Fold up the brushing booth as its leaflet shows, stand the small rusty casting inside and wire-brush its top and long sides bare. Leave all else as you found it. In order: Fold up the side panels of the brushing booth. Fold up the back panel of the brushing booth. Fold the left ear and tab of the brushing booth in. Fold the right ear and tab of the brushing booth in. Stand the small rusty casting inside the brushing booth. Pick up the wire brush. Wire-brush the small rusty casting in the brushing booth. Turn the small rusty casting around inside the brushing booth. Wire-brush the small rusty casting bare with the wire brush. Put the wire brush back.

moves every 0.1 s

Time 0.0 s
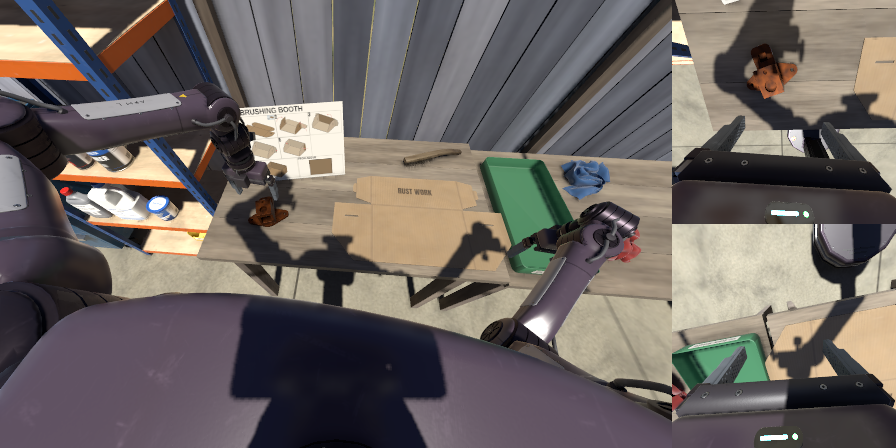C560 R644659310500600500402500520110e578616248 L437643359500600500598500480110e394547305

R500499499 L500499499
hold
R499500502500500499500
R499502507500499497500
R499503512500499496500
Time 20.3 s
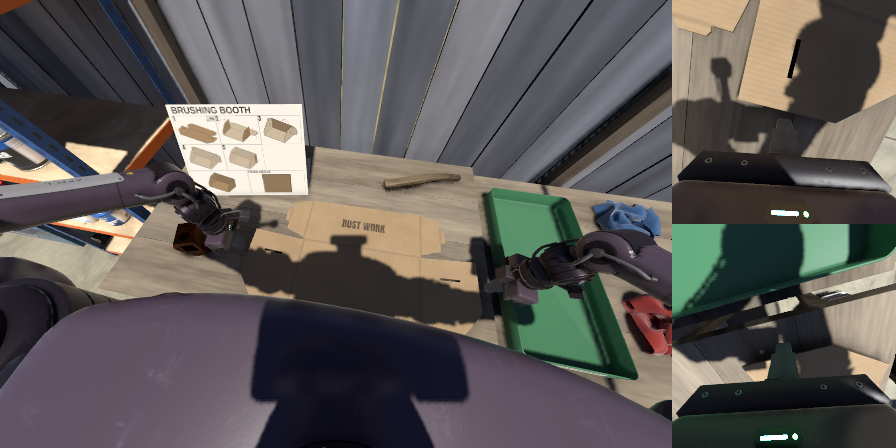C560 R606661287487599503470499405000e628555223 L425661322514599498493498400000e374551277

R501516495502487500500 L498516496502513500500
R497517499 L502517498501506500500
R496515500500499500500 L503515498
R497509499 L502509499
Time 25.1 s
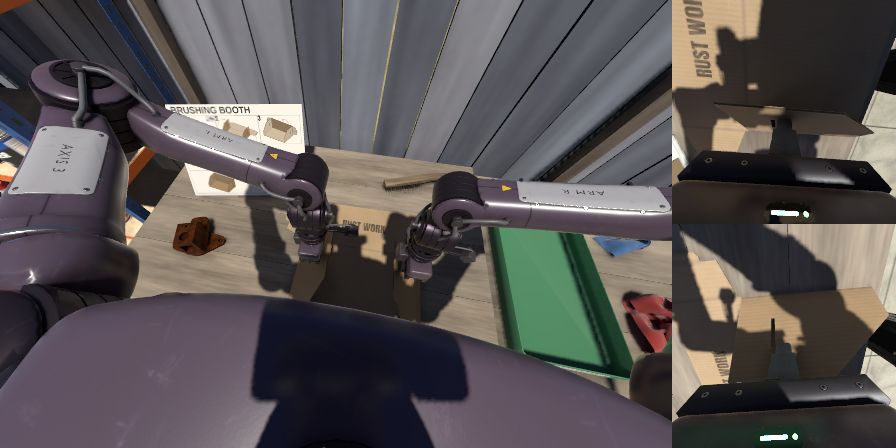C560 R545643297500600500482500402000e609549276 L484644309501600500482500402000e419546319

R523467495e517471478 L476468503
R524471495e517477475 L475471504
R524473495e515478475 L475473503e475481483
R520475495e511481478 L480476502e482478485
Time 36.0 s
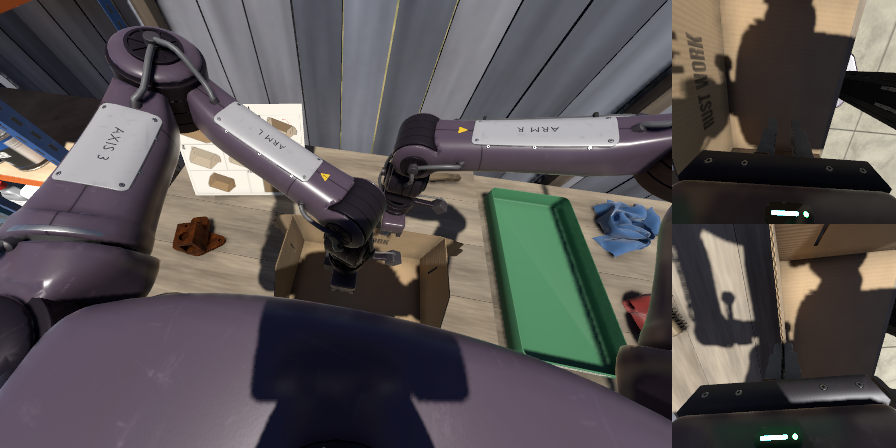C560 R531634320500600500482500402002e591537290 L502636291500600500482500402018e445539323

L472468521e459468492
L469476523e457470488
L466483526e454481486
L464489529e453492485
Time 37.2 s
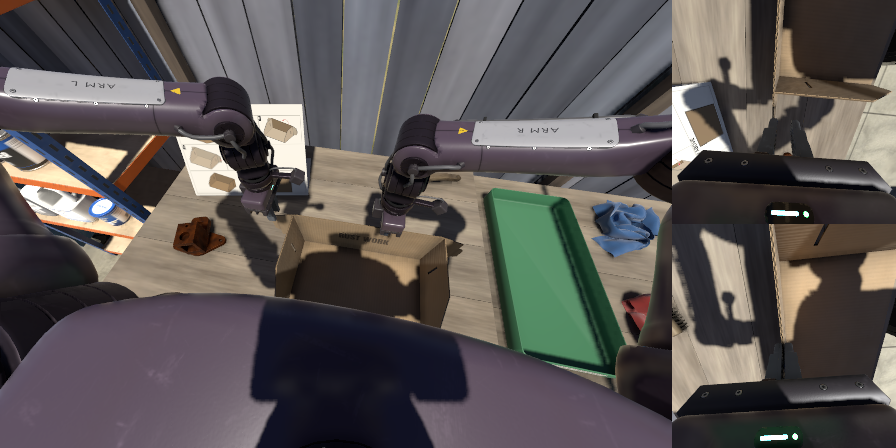C560 R531634320500600500482500402002e592537290 L456626331500600500482500402018e394530302

L478510519
L488505511
hold
hold
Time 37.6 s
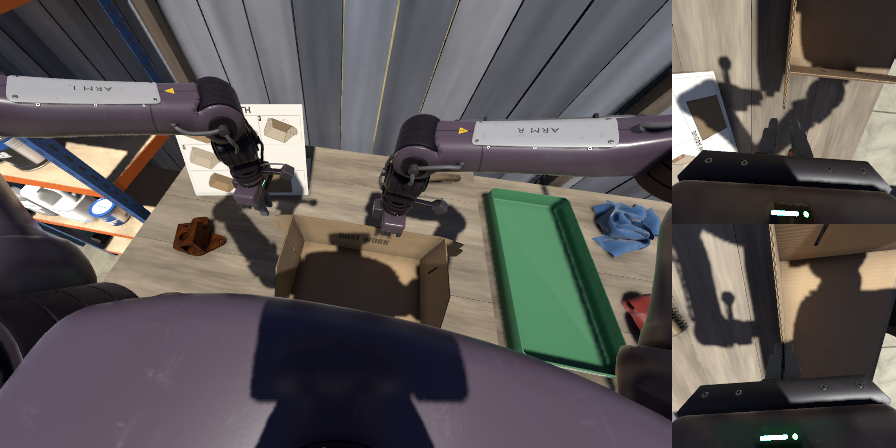C560 R531634320500600500482500402002e592537289 L452628335500600500482500402018e392532300

hold
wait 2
L501500499
L502500499
hold
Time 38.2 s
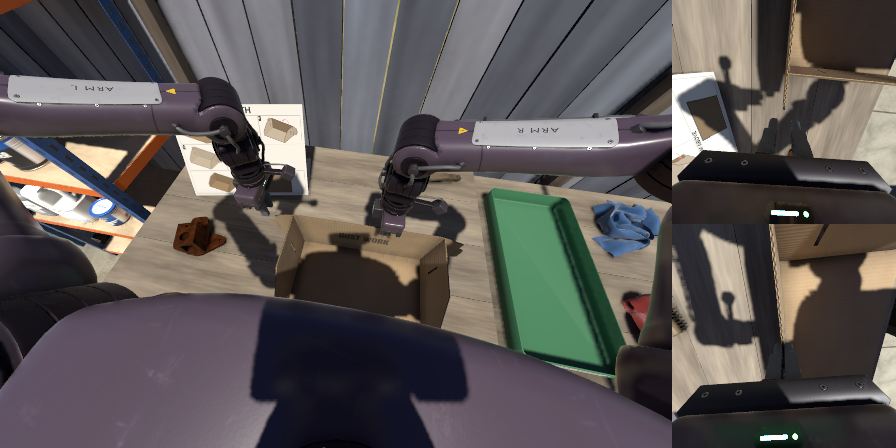C560 R531634320500600500482500402002e592537290 L452628335500600500482500402018e392532301

hold
hold
L500509499
L500520499
L500527499
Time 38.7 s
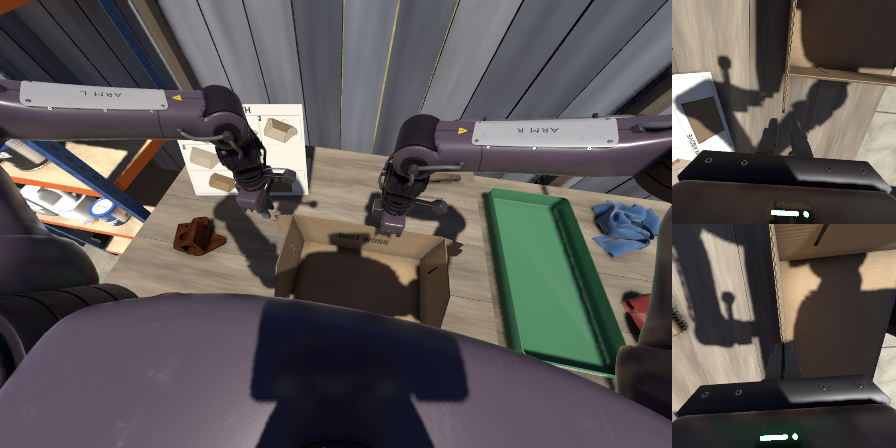C560 R531634320500600500482500402002e592537290 L452631335500600500482500402018e393534302

L501529500
L501526500e504516507
L500522499e501518504
L500517498
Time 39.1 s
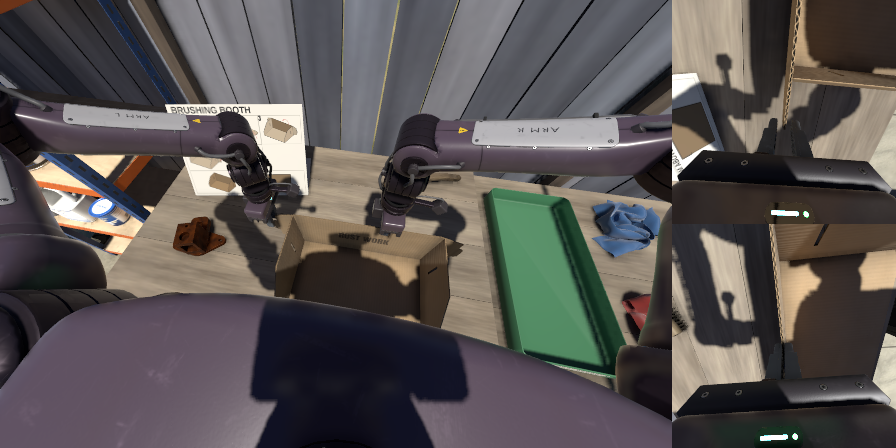C560 R531634320500600500482500402002e592537289 L452645335500600500482500402018e394540304

L501512499500500500481
L501506499
hold
hold
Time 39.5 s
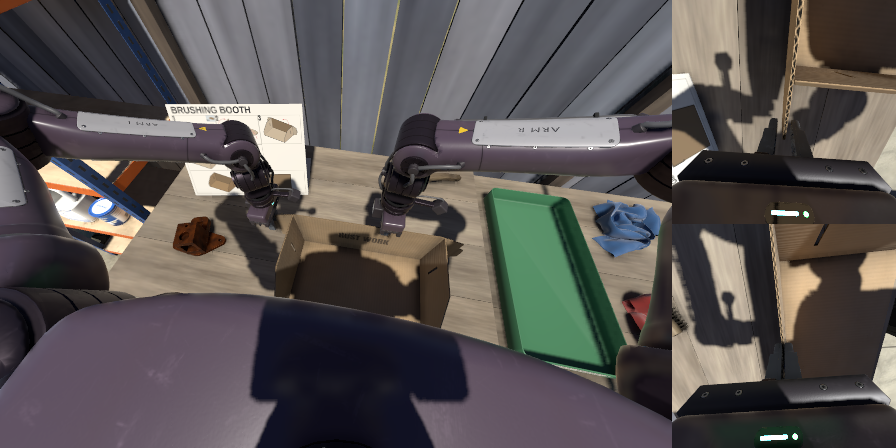C560 R531634320500600500482500402002e592537289 L452648335500600500482500402012e395542305

hold
hold
L500500499500498500500
L501500498500487500500
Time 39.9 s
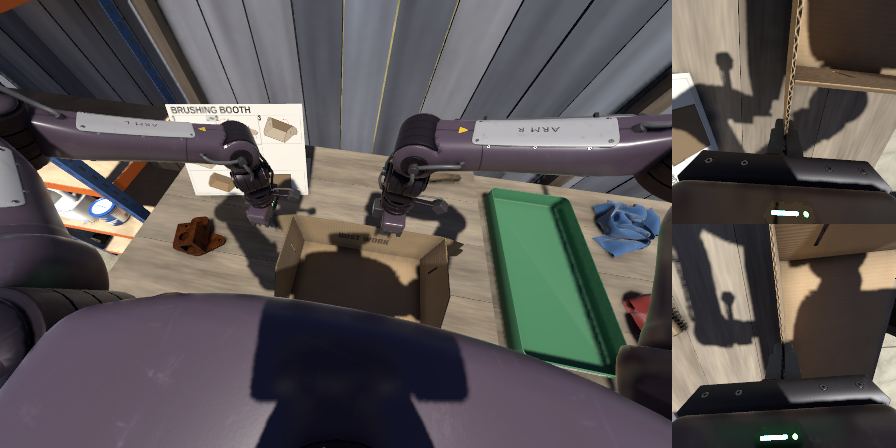C560 R531634320500600500482500402002e592537290 L452648335500600500482500402002e395542305

L501500496499475500500
L501500495499468500500
L502500494500464500500
L502500494500462500500e500504500
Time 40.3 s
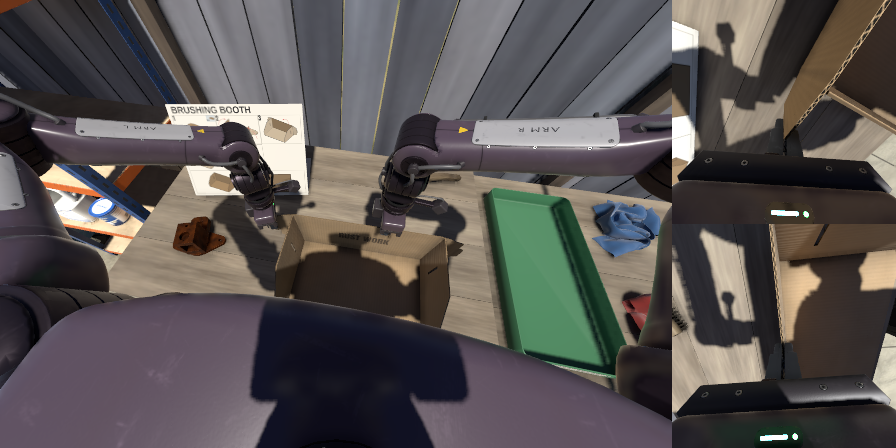C560 R531634320500600500482500402002e592537290 L452648333500600500529500404002e393545304

L503500495499462500500e502502502
L504500496499462500500e500503501
L504500496500462500500e502504502
L505500496500462500500e502506502
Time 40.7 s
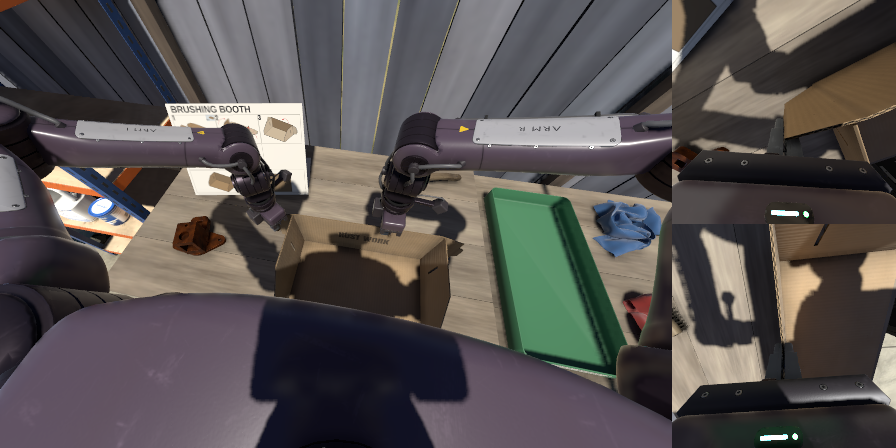C560 R531634320500600500482500402002e592537290 L453648332500600500573500431002e393545304

L505500497500463499500e501504501
L505500498500466499500
L505500498500471500514
L504500499500483500500
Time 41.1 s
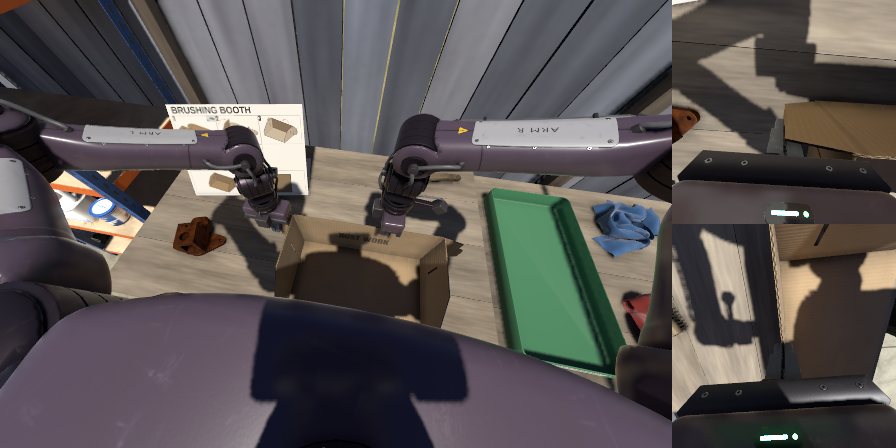C560 R531634320500600500482500402002e592537290 L455648331500600500598500479002e394548304

L502500499
hold
L501499499500500499500
L501499499
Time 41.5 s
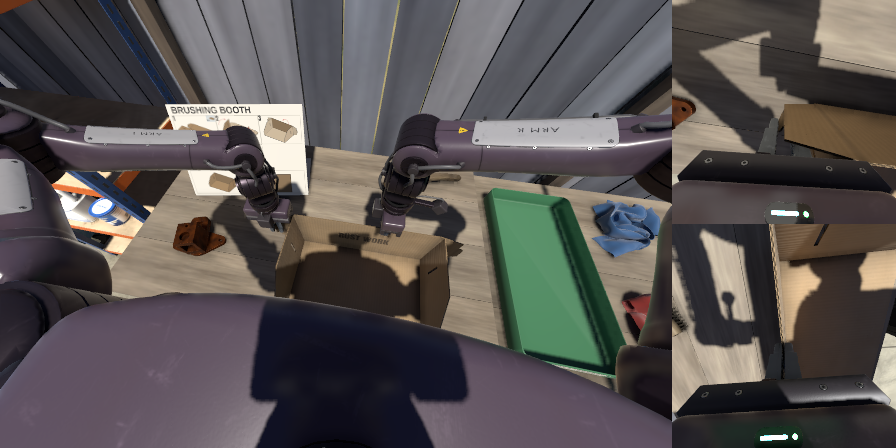C560 R531634320500600500482500402002e592537290 L455648331500600500599500489016e394548304

L501499499500502500500
L499499499500512500500
L497499499500523500500
L496499499500529500500
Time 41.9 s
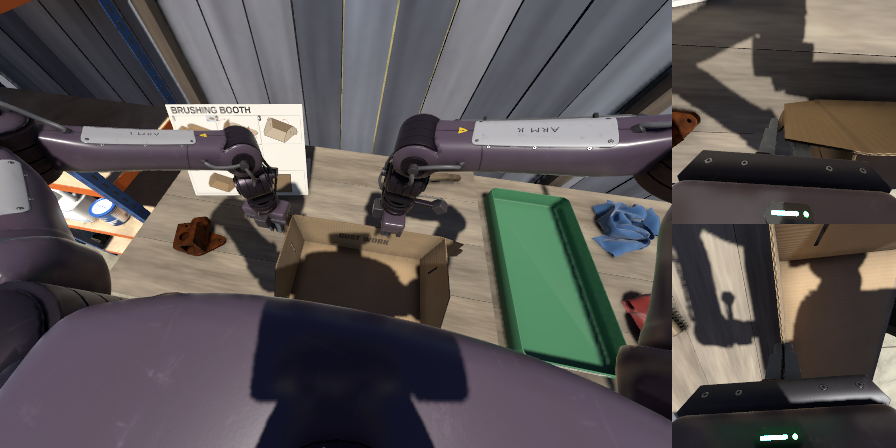C560 R531634320500600500482500402002e592537290 L455648330500600500597500476016e393548304

L495500498500533500500e499494499
L492500498500534500500
L491499499500534500500
L491500501500534500500
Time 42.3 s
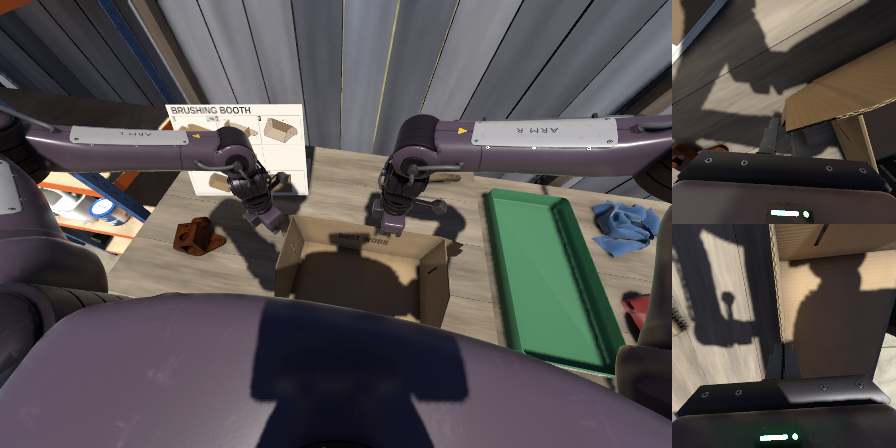C560 R531635320500600500482500402002e592537290 L452648330501600500573500432016e391546302

L493500503500535500500
L495499506500535500500e501494501
L496499508501534501500e503493503
L499499508501534501500e505495505
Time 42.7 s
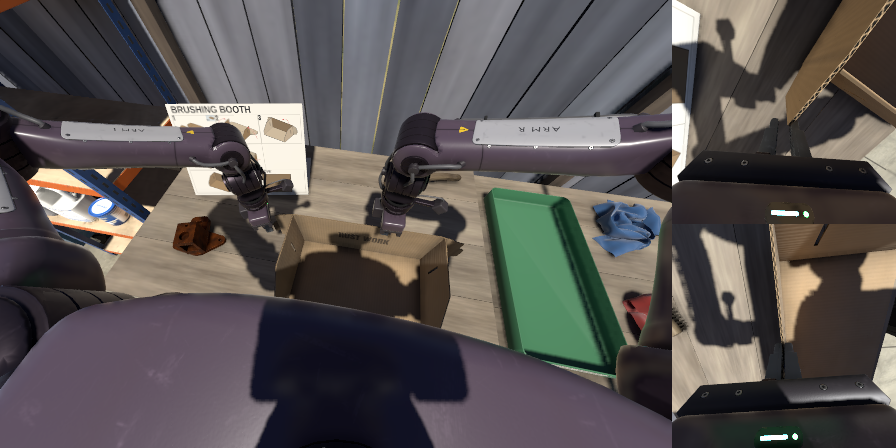C560 R531634320500600500482500402002e592537290 L448648333500600500522500402016e391544302

L503499508500533500500e509496508
L507500505500525500500
L510500502500515500500
L511499499500507500500
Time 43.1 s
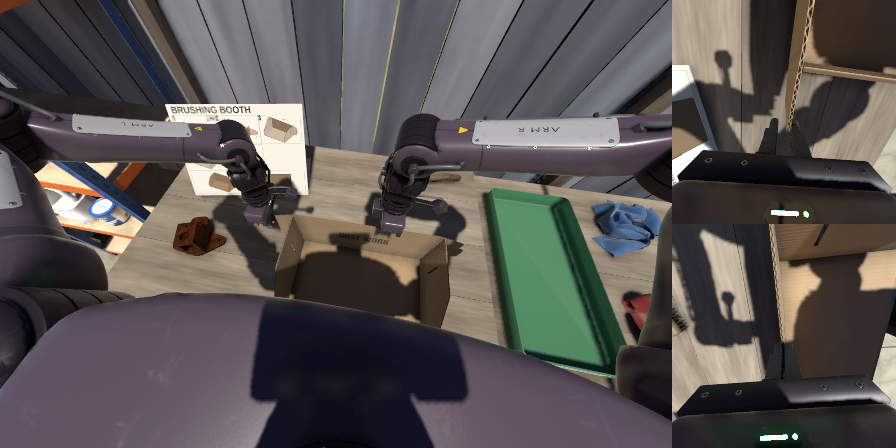C560 R531634320500600500482500402002e592537290 L451648335500600500484500401016e394543304

L512499498
L511499498
L510499498500500500484
hold
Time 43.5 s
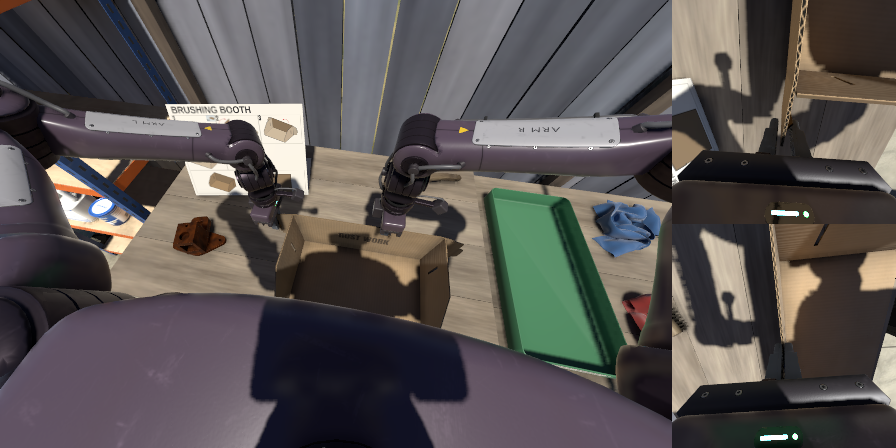C560 R531634320500600500482500402002e592537290 L455648335500600499481499402016e397543307

hold
L502499499
hold
hold
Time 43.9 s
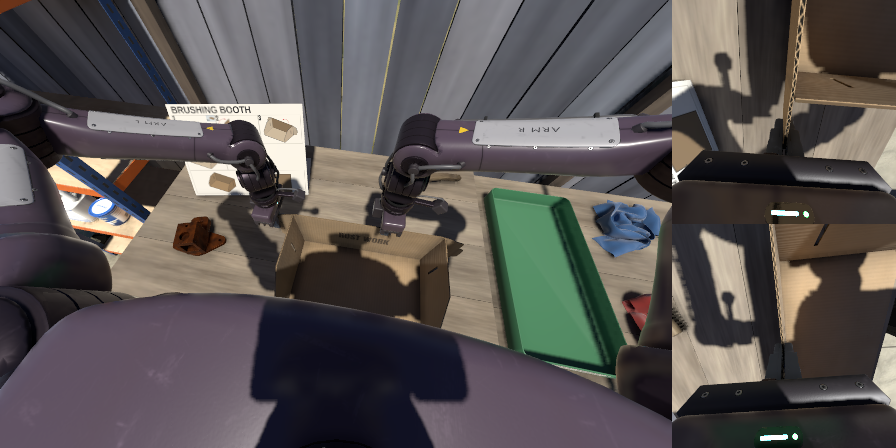C560 R531634320500600500482500402002e592537289 L455648335500600499481499402003e397543307

hold
hold
L502499500501499500527
hold
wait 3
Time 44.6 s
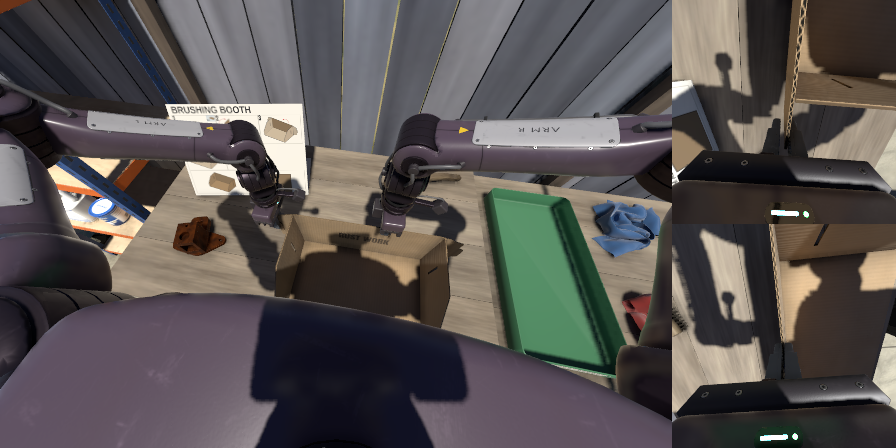C560 R531634320500600500482500402002e592537290 L455648335500600500481500402017e397543307

hold
hold
hold
L502499497500498500540
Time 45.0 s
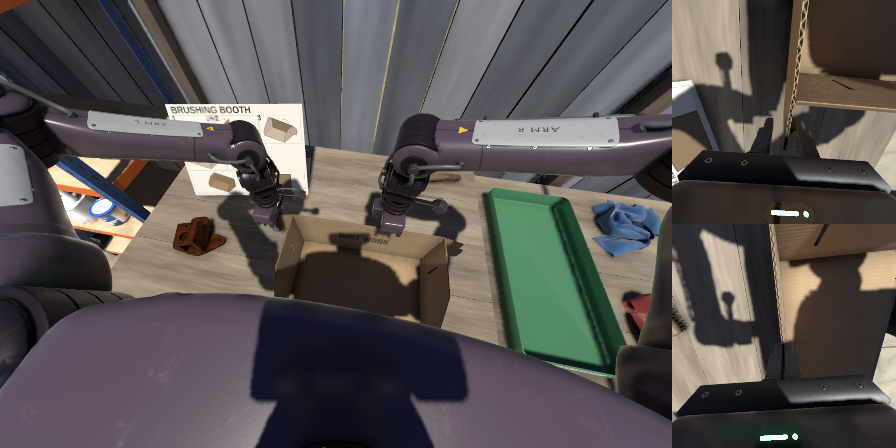C560 R531634320500600500482500402002e592537290 L455648335500600500482500402030e397543307

L504499492500496500500
L506499488500495500500
L507499485500493499500
L507499485500492500530
